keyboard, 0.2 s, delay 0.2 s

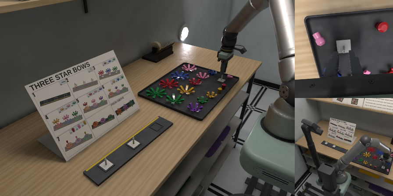R 430 590 1218, 0 100 0, -60 0 -80, 20. Camera 1455, 0 53 84, 100 0 0

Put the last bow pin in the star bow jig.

> f16
